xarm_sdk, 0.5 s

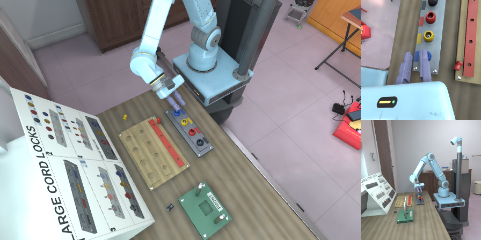R 415 293 54, -21 79 -57, 97 26 -1, 19. Base. Camera 682 671 695, -32 -43 -85, -83 55 4
arm.set_servo_cartesian([414.5, 293.4, 53.8, -179.5, -55.2, 104.4])
arm.set_gripper_position(219)
base.move(0.0, 0.0, 0.0)

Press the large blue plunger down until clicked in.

arm.set_servo_cartesian([415.9, 293.3, 61.3, -179.3, -54.1, 104.7])
